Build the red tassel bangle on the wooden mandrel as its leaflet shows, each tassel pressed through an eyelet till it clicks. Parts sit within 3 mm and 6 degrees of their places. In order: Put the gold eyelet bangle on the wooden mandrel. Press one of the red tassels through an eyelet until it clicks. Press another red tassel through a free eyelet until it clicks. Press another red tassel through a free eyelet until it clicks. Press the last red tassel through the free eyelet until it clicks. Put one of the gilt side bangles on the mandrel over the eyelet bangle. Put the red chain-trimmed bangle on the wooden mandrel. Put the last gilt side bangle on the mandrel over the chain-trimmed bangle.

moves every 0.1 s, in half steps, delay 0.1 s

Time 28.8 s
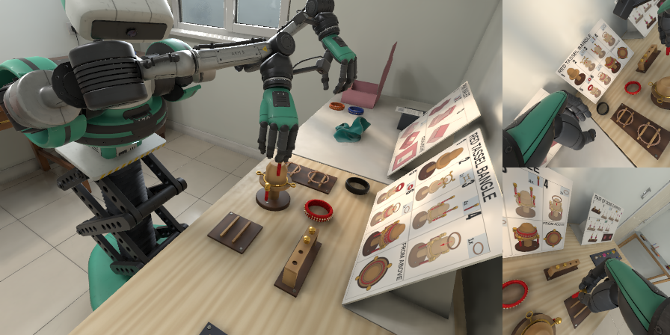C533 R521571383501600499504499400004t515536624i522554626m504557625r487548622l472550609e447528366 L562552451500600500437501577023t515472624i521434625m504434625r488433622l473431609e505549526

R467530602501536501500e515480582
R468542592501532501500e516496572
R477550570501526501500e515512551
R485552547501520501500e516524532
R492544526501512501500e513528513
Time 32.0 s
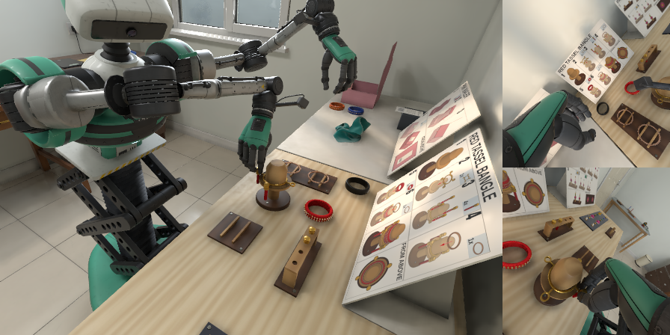C533 R512599411503600498469499405004t517536625i521555626m504555625r487548622l472550609e456541382 L563552451500600500437501577023t515472624i521434625m504434625r488433622l473431609e505549526

R496524504t499515495
R496526504501500501500
R494526506
hold
R496520504
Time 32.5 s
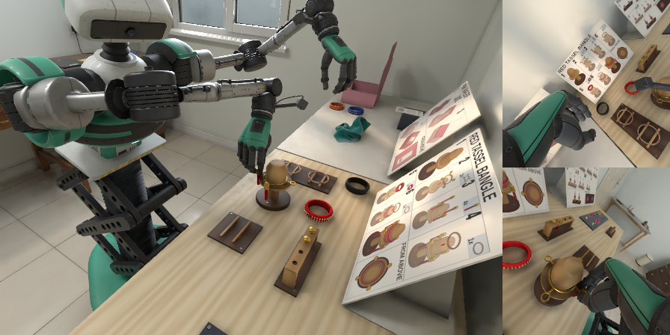C533 R512600410504600497468499405003t517536625i521555626m504554624r487548622l472550609e456543382 L562552451500600500437501577023t515472624i521434625m504434625r488433622l473431609e505549526

R497512503
R499504501
R500496500e500494503
R500494500e500490506
hold
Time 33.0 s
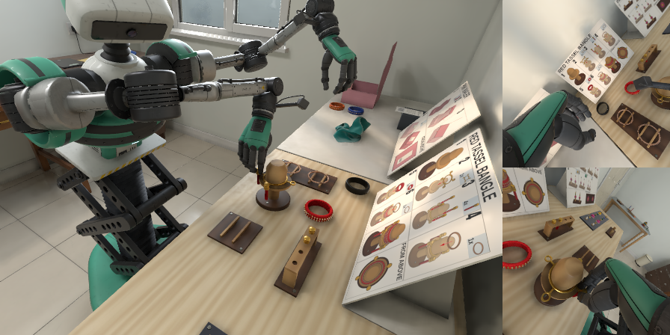C533 R512600410503600498468499405004t516536625i521555626m504555625r487548622l472550609e456543382 L563552451500600500437500577023t515472624i521434625m504434625r488433622l473431609e505549526

hold
hold
hold
R499498501t500511496i500492497m500496498
R499496501t500504499i500497499m500499499
Rt500499500i500501500m500501500r500501500l500501500
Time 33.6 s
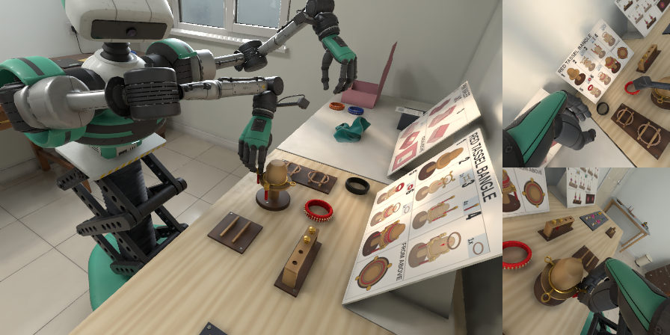C533 R512599410503600498468499405004t516536625i521555626m503555625r487548622l472550609e456542382 L563552451500600500437500577023t515472624i521434625m504434625r488433622l473431609e505549526

R500494500t500499500i499501500m500501500r500502500l500502500
R500484500t500498500i499501500m500502500r500503500l500503500e497486503
R494470497500496500500t500498500i499502500m500502500r500503500l500503500e494474497
R474456486500486500500t499495500i500507500m500506500r500507500l500505500e484460468
R450446471500476500500t499492500i500511498m500508500r500516501l500512500e471454432 L497500497
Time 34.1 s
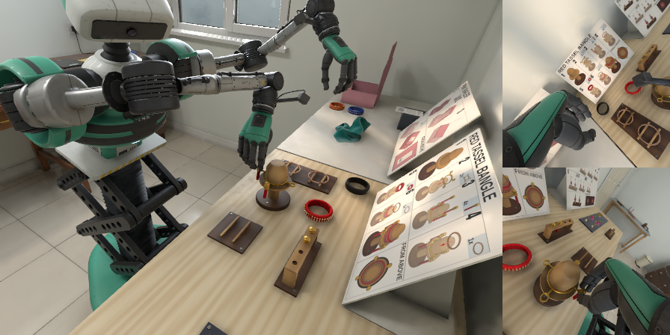C533 R512595410503600498470499405011t517533625i521559627m503558625r488552622l472553609e455539382 L563552451500600500437500577023t515472624i521434625m504434625r488433622l473431609e505549526

R435446458499468501500i500509498r500514500l500510500e457448416 L494506486
R429450453500462503500t499498500i500503499l500508500e443430421 L490512468
R427458454500460503500m501501500l500506500e429416433 L485526444
R429462455500460503500i500498500e419416443 L481536422
R433462457500460503500e412422450 L478542408
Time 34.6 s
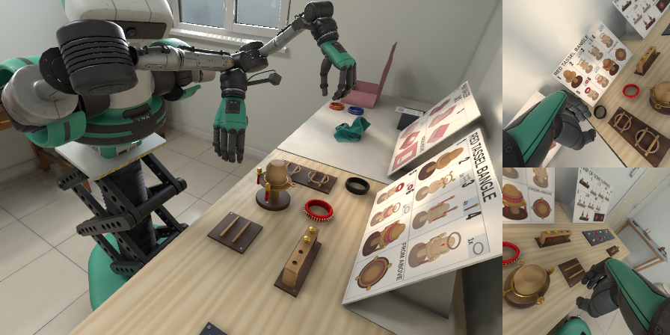C533 R495583400503600499500499400024t515527625i521567625m504566625r487567622l472567609e443523364 L561556443500600500437500577023t515472624i521434625m504434625r488433622l473431609e506550524

R433464457500460503500e406432453 L475546403
R432464458500460503500e406454447 L474546398500500500500
R430464457499460504500e406480436 L474548398
R429464455500462503500e403500430 L474548398
R429464455500464503500e403520425 L475548400
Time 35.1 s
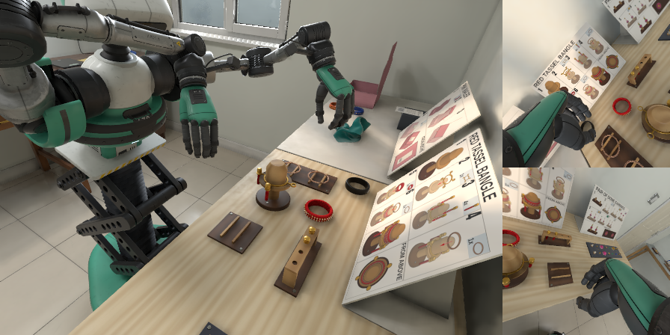C533 R477574390501600500535499406023t515528625i521566625m504566625r487567622l472568609e419509350 L555567418500600500437500577023t515472624i521434625m504434625r488433622l473431609e511552511

R435466458500468503500 L475546400
R443472464500476503500 L474548401
R457478475499484501500 L474550401e508508424
R472486483499490501500 L474550401e503506422
R487492493 L476548401
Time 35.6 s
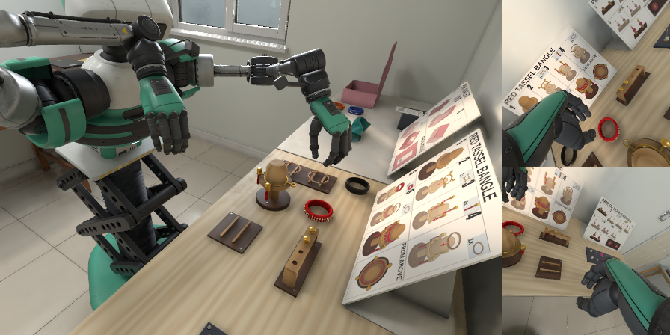C533 R463567381501600500555500417023t515528625i521566625m504566625r487567622l472568609e398515336 L548580393500600501437499577023t515472624i521434625m504434625r488433622l473431609e515555493

L476550401
R500500500 L476550404
L476552410
L479544421
L482538435
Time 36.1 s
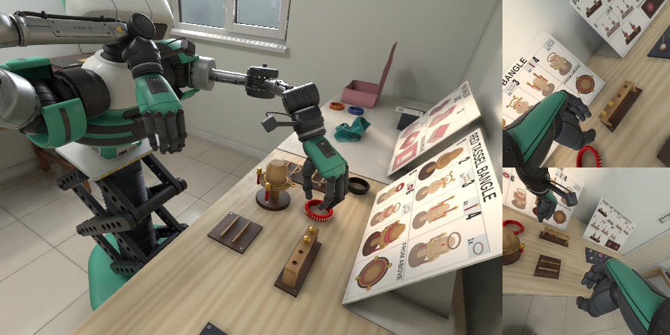C533 R462567380500600500556500417023t515528625i521566625m504566625r487567622l472568609e395515335 L543593369500600501437499577023t515472624i521434625m504434625r488433622l473431609e513558472

L490530456e485504461
L494522475
L498510490
hold
L500500500
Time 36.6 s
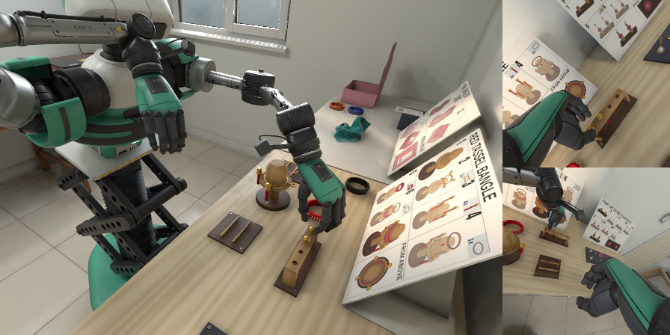C533 R462567380500600500556500417023t515528625i521566625m504566625r487567622l472568609e395515335 L540599360500600500437500577023t515472624i521434625m504434625r488433622l473431609e509560462

hold
hold
L504508504
L509520506
L509526506
L504524504
